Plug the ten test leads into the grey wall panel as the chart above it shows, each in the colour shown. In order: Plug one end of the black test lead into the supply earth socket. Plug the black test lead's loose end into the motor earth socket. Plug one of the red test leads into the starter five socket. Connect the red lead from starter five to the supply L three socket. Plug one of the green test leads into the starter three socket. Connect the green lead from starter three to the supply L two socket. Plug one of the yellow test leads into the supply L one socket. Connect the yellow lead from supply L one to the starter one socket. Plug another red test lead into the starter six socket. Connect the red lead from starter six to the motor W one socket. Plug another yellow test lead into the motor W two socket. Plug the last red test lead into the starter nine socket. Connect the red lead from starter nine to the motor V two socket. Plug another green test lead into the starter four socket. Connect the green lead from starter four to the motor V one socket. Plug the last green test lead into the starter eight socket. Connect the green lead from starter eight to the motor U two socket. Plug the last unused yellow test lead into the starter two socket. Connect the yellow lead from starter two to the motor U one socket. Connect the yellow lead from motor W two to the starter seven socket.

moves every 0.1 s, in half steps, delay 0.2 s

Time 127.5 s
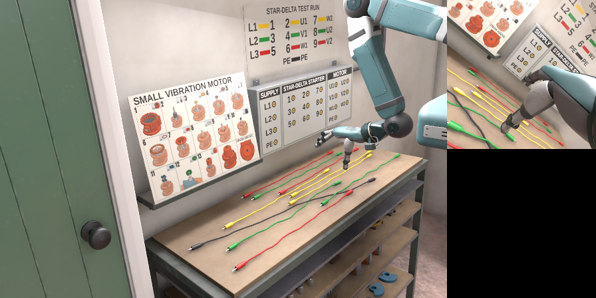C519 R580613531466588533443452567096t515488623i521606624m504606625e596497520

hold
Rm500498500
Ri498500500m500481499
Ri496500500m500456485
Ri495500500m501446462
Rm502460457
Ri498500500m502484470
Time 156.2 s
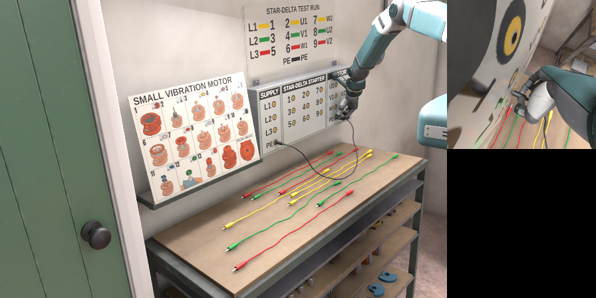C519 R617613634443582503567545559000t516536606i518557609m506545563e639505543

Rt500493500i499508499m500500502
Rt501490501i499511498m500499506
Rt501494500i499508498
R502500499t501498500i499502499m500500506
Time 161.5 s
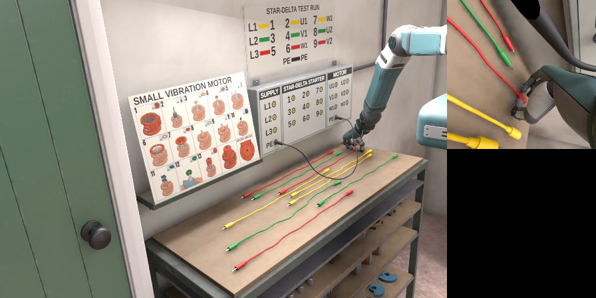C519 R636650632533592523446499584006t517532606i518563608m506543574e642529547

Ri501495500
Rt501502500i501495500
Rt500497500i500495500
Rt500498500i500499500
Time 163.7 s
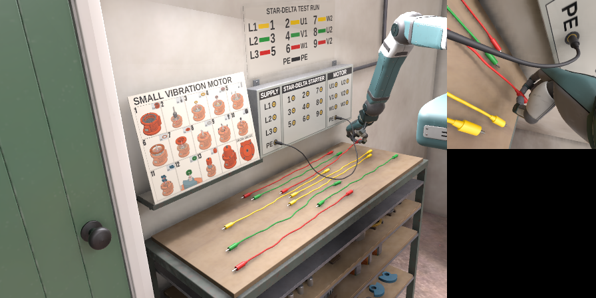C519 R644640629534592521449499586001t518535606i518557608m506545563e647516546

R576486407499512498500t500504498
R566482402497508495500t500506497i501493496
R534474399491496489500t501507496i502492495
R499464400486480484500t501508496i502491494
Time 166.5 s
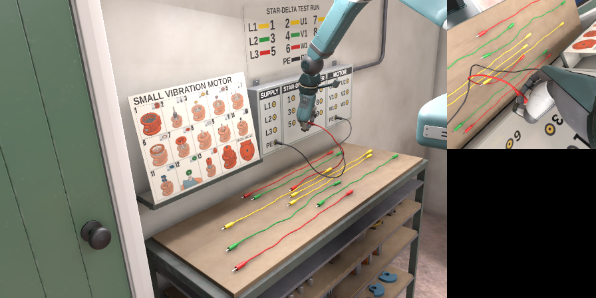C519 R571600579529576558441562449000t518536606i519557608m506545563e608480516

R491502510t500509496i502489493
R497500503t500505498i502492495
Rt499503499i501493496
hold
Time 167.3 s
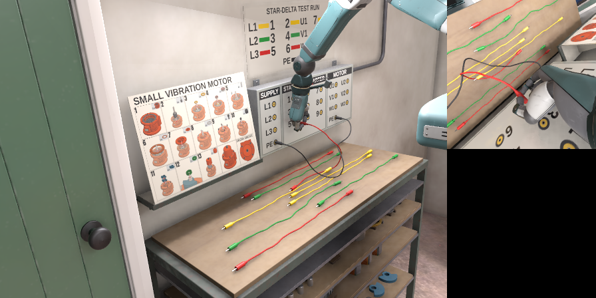C519 R568601583529576558441562449001t517535606i519557608m506545563e607482518

R493508517
R493508511
R495506505
R497504503
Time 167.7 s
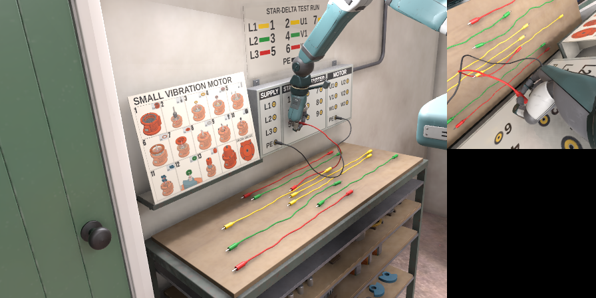C519 R567602586529575559440562449001t517535606i519557607m506545563e606485519

R497500503
R495498505
R493494502505496504500
R494492500511492505500t500506498
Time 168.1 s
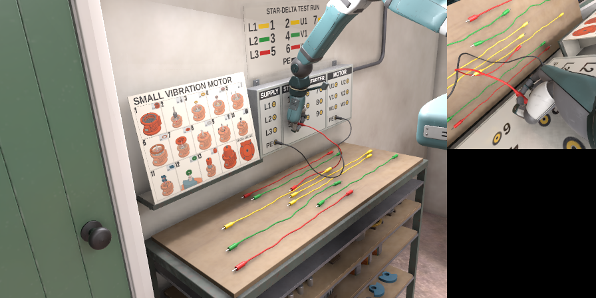C519 R566602586529575559440562449001t517535606i519556607m506545563e605486520

R494494500509492505500t500507497i501492495
Rt501508497i502491495
R497498503t500510496i502490494
Rt501511495i503489493
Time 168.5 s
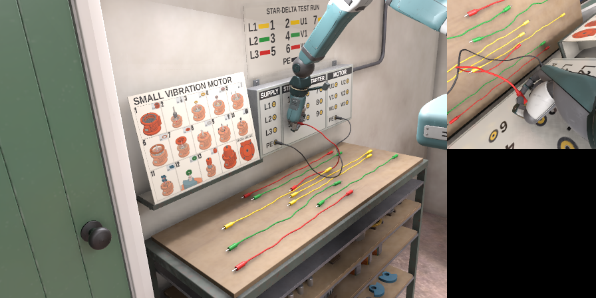C519 R565601586524573564441563450001t518535606i519557607m506545563e606484518

Rt501514493i503485490
Rt502522486i502479484m500500501
R497500503t502525483
R493498511t503525483i503477481
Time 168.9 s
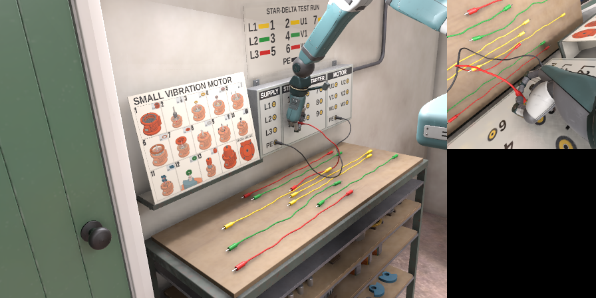C519 R565601586524573564441563450000t518535606i521556607m506545563e606484518

R489496516m500500499
R489496516i505476480
R488494515
R486494515
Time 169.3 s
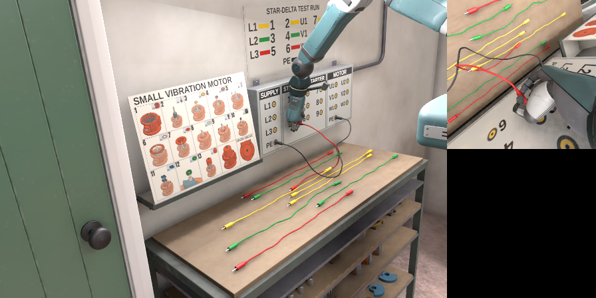C519 R564602588525573563441563450000t518536606i519556608m506545563e606485519

R486492515
hold
R493490511
hold
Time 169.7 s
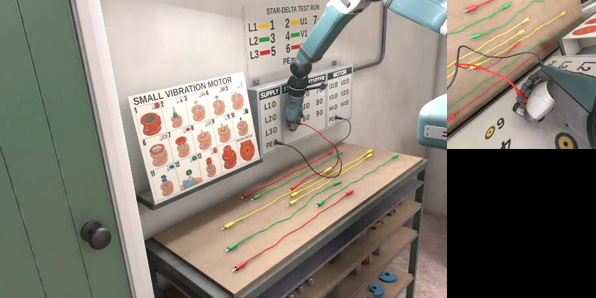C519 R563601589525573563441563449000t518537606i519557608m506545562e605486520

hold
R496494505501502502500t501513493i502486491
R499496502t500499500i500499500
R500496500t500498500i500502500
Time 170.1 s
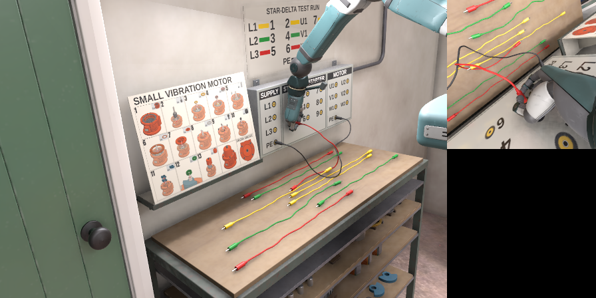C519 R563601589525573564441563450000t518537606i519557608m506545562e605486519

R500498500500500500500t500495501i499504500
Rt500491501i499509499m500499503
Rt499492501i498509498m500499507
Rt499496500i498505499m500499508
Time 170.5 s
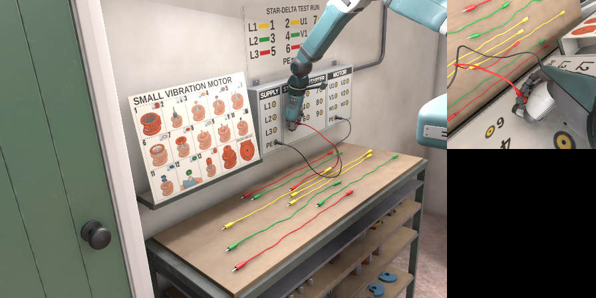C519 R563601589524573564441563450010t518529607i518564608m506544564e606485519

R501498498i499501500m500500506
R501492490m500500505
R504486476500498500500i500499500
R523480446
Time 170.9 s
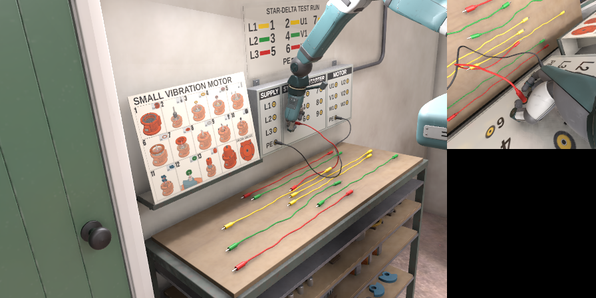C519 R563600588525573564441563450013t517527607i517567608m506543572e606484519

R543478420
R546488409500512506500
R539504411499528512500
R524522428496540515500t500504499i500496499
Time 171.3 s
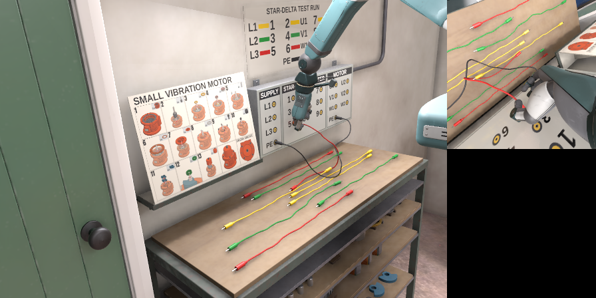C519 R570597573524573564438562452013t517527607i517567608m506543574e610473511

R512532443495546517500t500501500i500499500m500500501
R506540450495548519500t501506498i501495498m500500499
R507542452494546521500t500499500i500500501m500500501
R508542450494546521500i500501501
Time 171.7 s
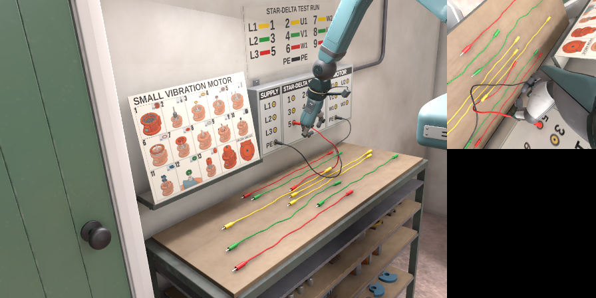C519 R575603560533579552419552473009t517530606i518564607m507543574e610471508

R508542450494546521500m500500501
R507544452494546523500
R507546452492544523500
R507544452492544523500
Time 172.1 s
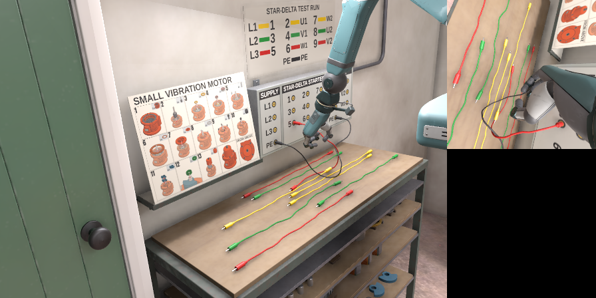C519 R577612549535586537407537501011t517529606i518565608m507543575e607473509

R509544451491544525500
R509544451491544525500
R511544451489544526500
R511544451489542526500
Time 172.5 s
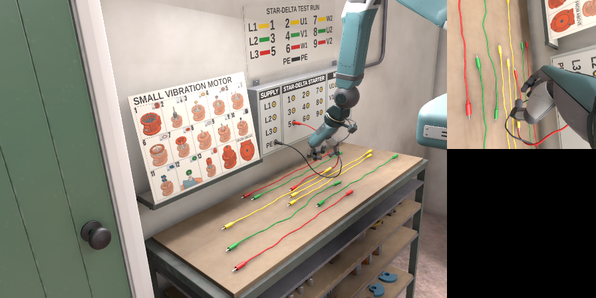C519 R579623537527594518408520533011t517528606i518565608m507543575e602479511

R511546451489542526500
R511546451486542527500
R511546451486542527500
R513546452486540527500
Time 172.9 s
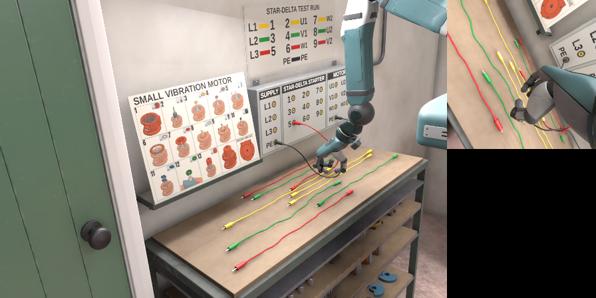C519 R580632528514599505418509556011t517528606i518565608m507543575e597489514

R510546457486538529500
R488544482484536527500
R465538513485532523500
R443524551492522514500
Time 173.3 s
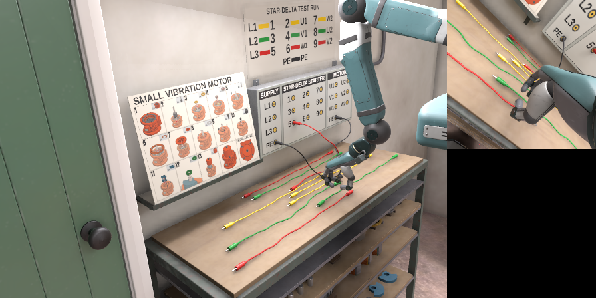C519 R580641519493600493436501577011t517528606i518565608m507543575e590503517

R429510576496510505500
R421502590499504502500
R423500591500504500500
R438498576
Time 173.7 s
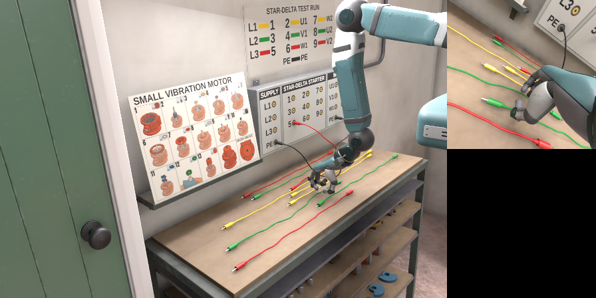C519 R566645533486599490444500583011t517528606i518565608m507543575e590505518

R452498560
R466498540502500501500
R478500527
R490500514
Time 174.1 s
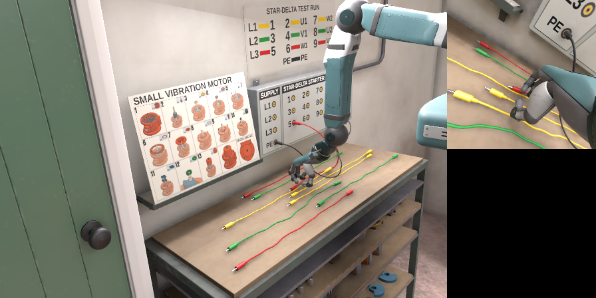C519 R555645546486599490445501584011t517528606i518565608m507543575e591506519

hold
hold
hold
R493520509499502502500
R487538517
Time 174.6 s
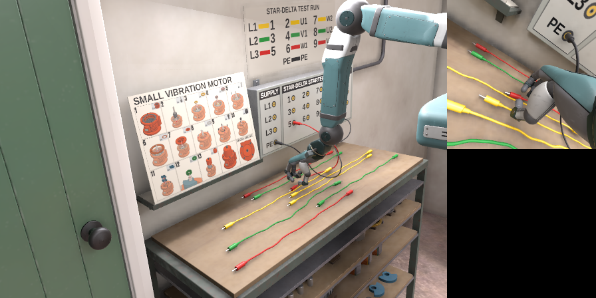C519 R553645548486599491445500584011t517528606i518565608m507543575e591507519

R483530524
R484512527500502500500
R484500527
R485500525
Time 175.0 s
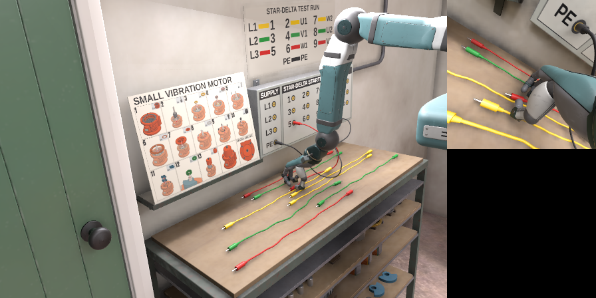C519 R550650552485598491447500585011t517528606i518565608m507543575e590513521

R492504514
R501510502
hold
hold
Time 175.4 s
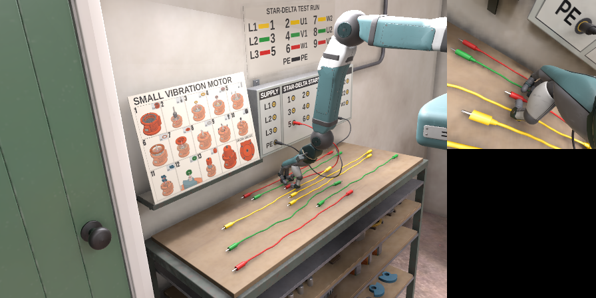C519 R548651555485599491447500585011t517528606i518565608m507543575e590515521

R502504499t500505501i500495500
hold
Rt500504500i500495500
R501506498i501494500
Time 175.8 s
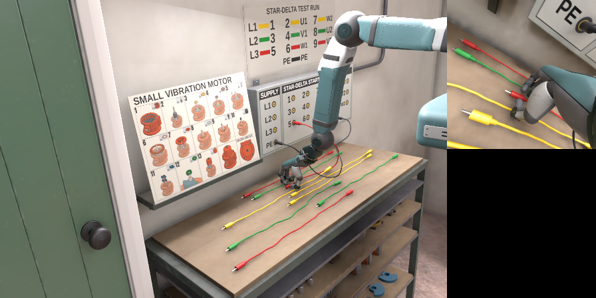C519 R548651555485599491447500585008t518530607i518563608m507543575e590515522

R500506500t500503499
R501506498500500500500i501494500
Rt500503500i501494499
Rt500500501i501494499
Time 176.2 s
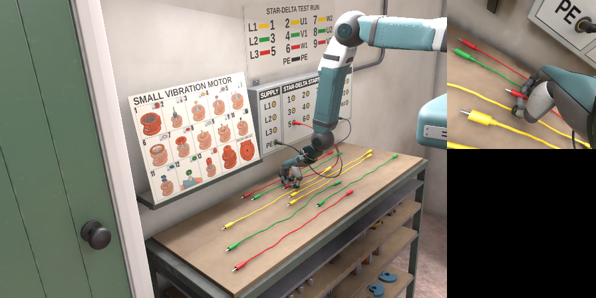C519 R548651556485598491447499585003t518533606i518559609m507543575e590515522

Rt500501499i500496498m500500499
Rt501507496i502492495m500500497
Rt501512494i502487493
Rt501512494i502487493m500500497
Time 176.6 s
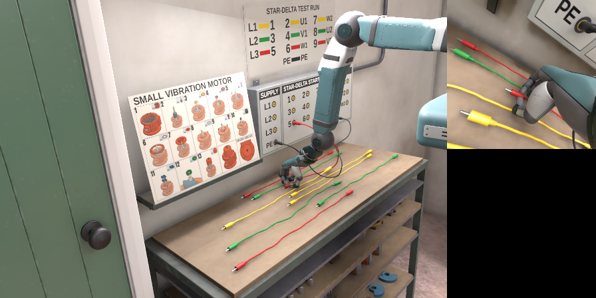C519 R548651556485598491447499585001t518534606i519557608m507543573e590515522

Rm500500497
Rt502512494m500500497
R501502498m500500497
Rm500500497
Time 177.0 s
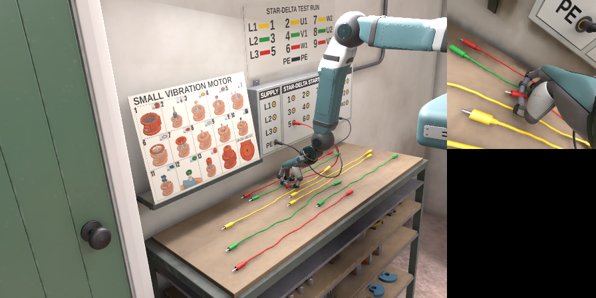C519 R548651555485598491447499585000t516536606i523555607m507543569e590515522

hold
Rt503512494m500500497
hold
R502502501
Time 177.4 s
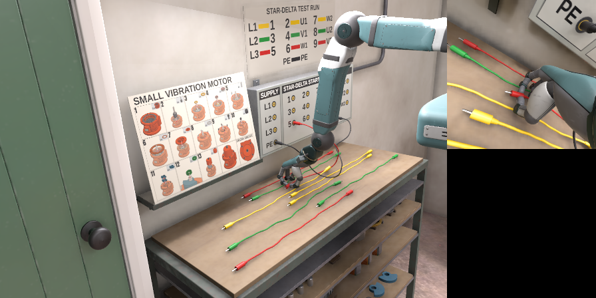C519 R548651555485598491447499585000t516536606i523555607m507543566e590515521

R502496501i499488493m500501498
R505486497
R515470483t502511494i500489494
R527452470t501507496i501492496m500501499
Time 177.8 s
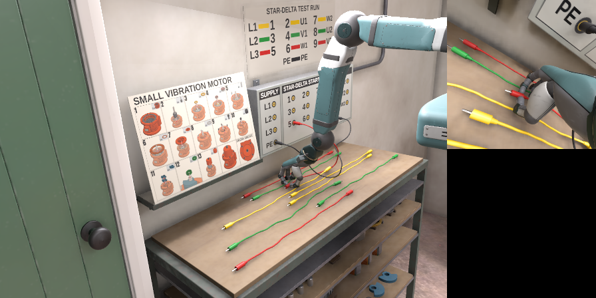C519 R549650555485599491447500585000t517535606i519556608m507544563e591514521

R533428462t501506497i501494497
R534412458i501493496
R544418446500498500500t501508496i502492496
R555436434t501510495i502491495
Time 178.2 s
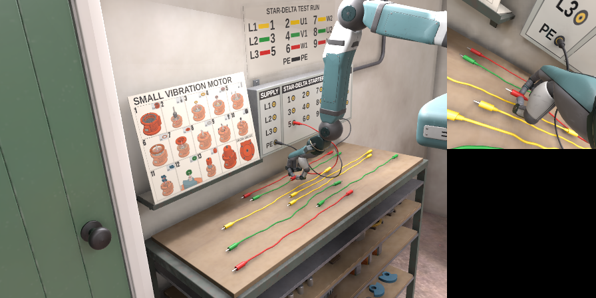C519 R555636548485598491447499585001t517535606i519556608m507545562e594499518

R565458422498498499500t501511495i502490494
R570474418496500499500t502512494i502488493
R564480426489510503500t502513493i502487492
R551476443482522505500
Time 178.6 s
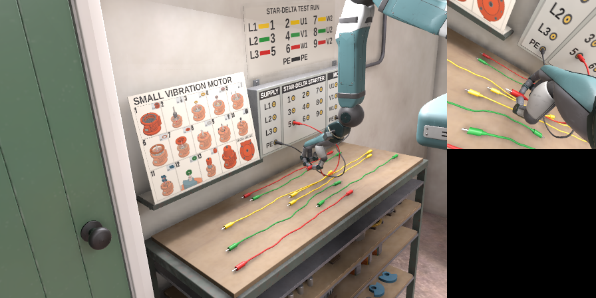C519 R570625531485598490447500585000t517535606i519555608m507545562e597487513

R525474476477532508500
R501476504475538510500t502511495i502489494
R488478522475540510500t501507497i500493496
R482476528475540510500t501506497i501494497
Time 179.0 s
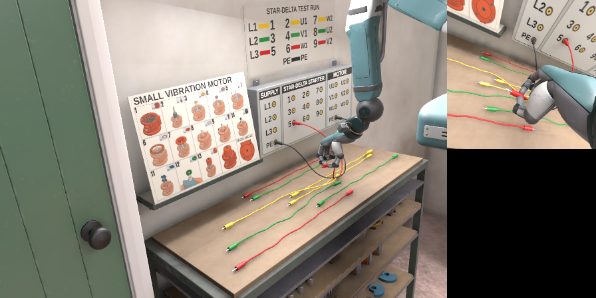C519 R574620526474594479468512594000t517535606i519555608m507545562e600481511

R481476530475542508500
R483476531475542508500
R483478531477542508500
R481478530477542508500
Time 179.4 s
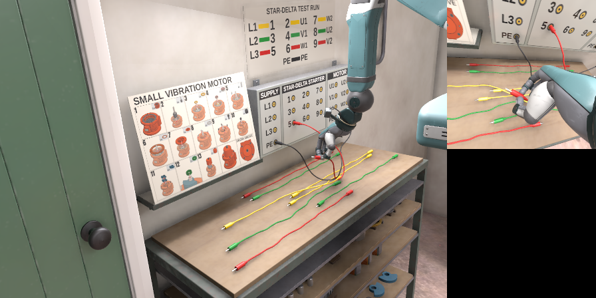C519 R569615532460587472496529596001t517534606i519555608m507545562e604476509

R481476530478542506500t501507497
R481476530478542506500
R479476530479544507500
R480476528479544507500t501508497i501493496
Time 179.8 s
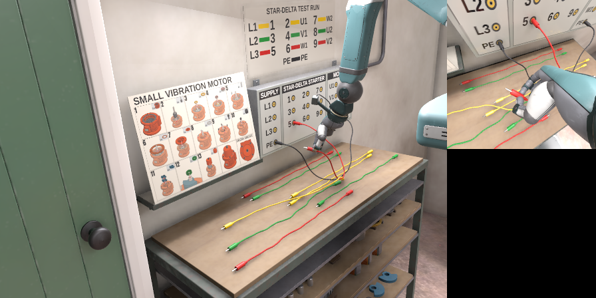C519 R565610538449581472520543588001t517534606i519555608m507545562e607472507

R480476528480544505500t501509496i502491495
R479476530480544505500t501511495i502490494
R476476533481544503500t502512494i502489493
R468478539482542503500t502513493i502488492
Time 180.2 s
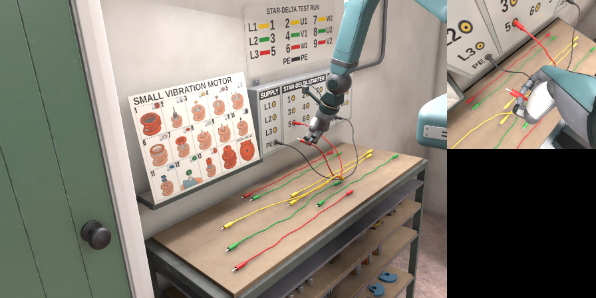C519 R559604545436574480546558567001t517535606i519555608m507545562e608470506

R457488552487532503500t502513493i501487492
R448498560492522500500
R454504556496512499500t503513493
R465504544
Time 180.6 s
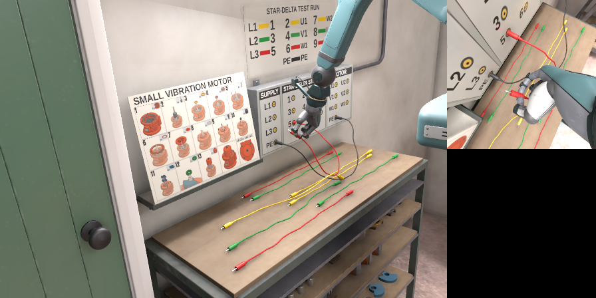C519 R551602554432572487558564551000t516535606i521555608m507545562e606474508

R477504529
R485504519t503511494i500489493
R491502510t503507497i500493496
Rt502506497i498494497
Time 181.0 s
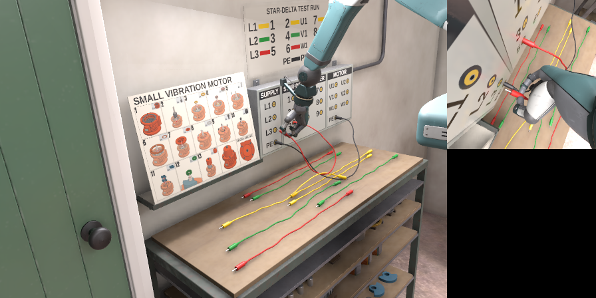C519 R545603561432572488558564550000t517535606i521555608m507545562e603478511

hold
R502498501500500500500
hold
hold
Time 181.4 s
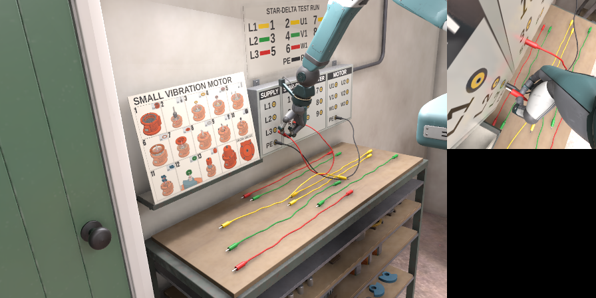C519 R545603562432572488558564550001t518534606i519555608m507545562e603478511

R499500504498502499500
R497502510495504496500
R495502511495504496500
R495500509
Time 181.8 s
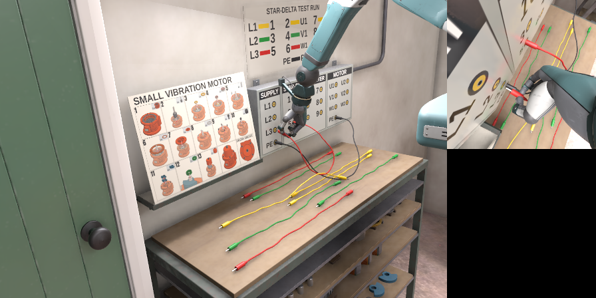C519 R545603563432572488560564548001t518534606i519555608m507545562e603479511

R496498507
R497498503
R497498503
R496496505
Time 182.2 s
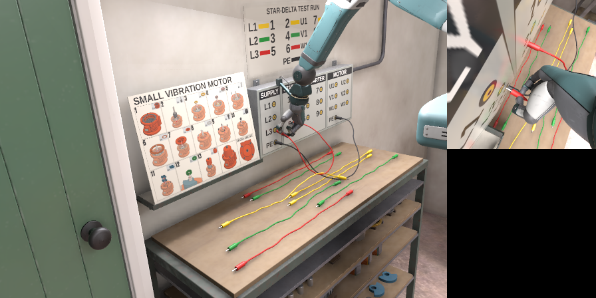C519 R544603564433573488561564547001t518534606i519555608m507545562e602480512

R498496506500502500500
R500494506503504503500t501508497i501493496
R500492506505506505500t502509496i502491495
R500492506504506507500t502510495i502490494
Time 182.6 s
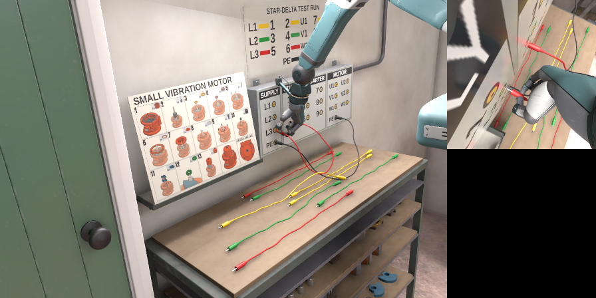C519 R544602565431572490561565546001t518535606i519556608m507545562e603480512

R500494506505504505500t502512494i502489493
Rt502513493i503488492
Ri501487492
Ri500486491
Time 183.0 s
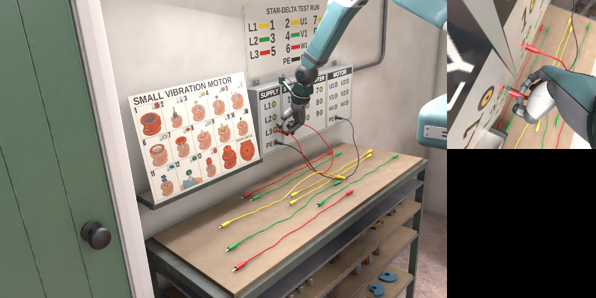C519 R544602565429570493560565546000t518535606i521556609m507545562e603479512

Ri502487492
Rt504516491i503484490m500500501
R497498503t505524484i505478482
R495498505t505526482i505477480
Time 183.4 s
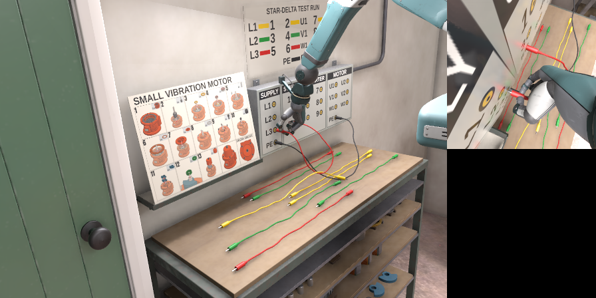C519 R544602566429570493560565546000t517535606i519555608m507545563e603479512

R492498508i506476481
R486496513
R483496516
R486496515
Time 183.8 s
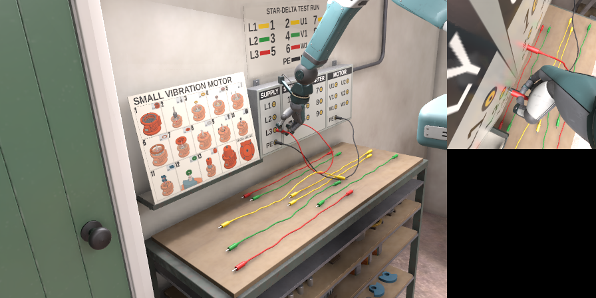C519 R543601566429570493560565546000t517536606i519556608m507545563e603480512

R485496517
R485496517
R486494515
hold
